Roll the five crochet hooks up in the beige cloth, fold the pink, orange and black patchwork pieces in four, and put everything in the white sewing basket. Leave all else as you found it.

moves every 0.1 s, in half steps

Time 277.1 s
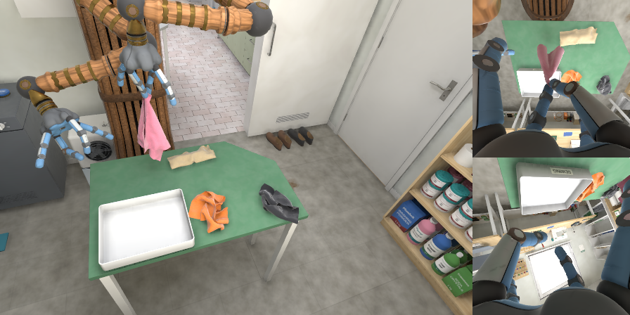C544 R379679425565557450564423496029t500475679i646500657m500524679r354500657e422611509 L432635465500600500543500590000t500508681i615500677m500494682r385500677e527576504

R504518501518500474500e469538484 L496496501
R505518503520496476500e468534480
R505518505520496476500e465534478
R505518505518496476500e459550503
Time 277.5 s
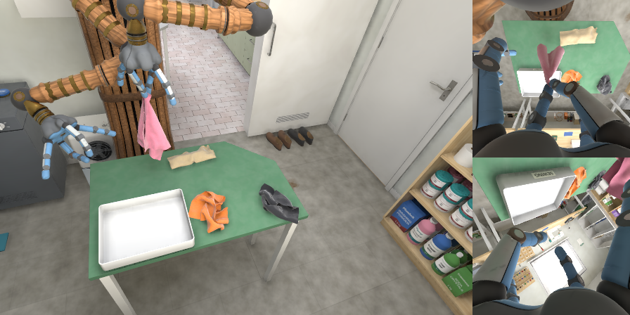C544 R381682426575552458551415486029t500475679i646500657m500524679r354500657e415618505 L432635465500600500543500590000t500508681i615500677m500494682r385500677e527576504

R505516505517496477500e445578542
R505514505518496476500e429594567
R505516505518496476500e422590565
R507518504518496474500e424574548
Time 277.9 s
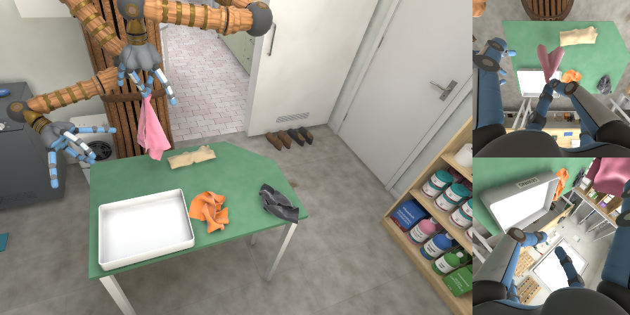C544 R384686427585543469535410473029t500475679i646500657m500524679r354500657e402636516 L432635465500600500543500590000t500508681i615500677m500494682r385500677e527576504

R507520504519498472500e430558531
R507518502520498474500e437546519
R507518502520498474500e443538511
R507518504520496474500e448532506
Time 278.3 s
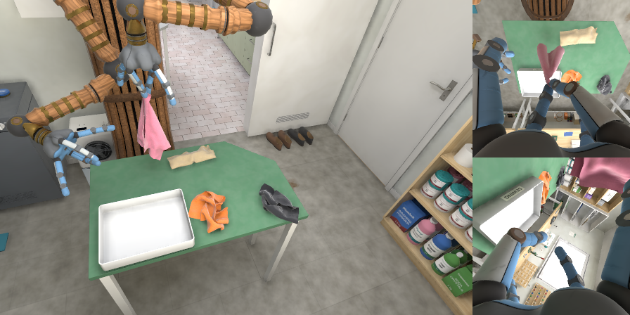C544 R386690427592531476520411460029t500475679i646500657m500524679r354500657e388646521 L432635465500600500543500590000t500508681i615500677m500494682r385500677e527576504

R508518506520496476500e451526501
R510516508521496478500e455522502
R511516511524492483500e455522504
R514512515526488489500e455522504
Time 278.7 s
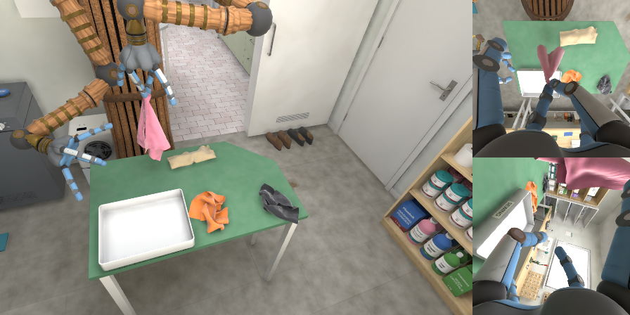C544 R389693429597519485508417445029t500475679i646500657m500524679r354500657e378652522 L432635465500600500543500590000t500508681i615500677m500494682r385500677e527576504

R514510515528488495500e454520506
R517508516526486497500e452518505
R517508518526484497500e449518501
R517508518528484497500e449518497
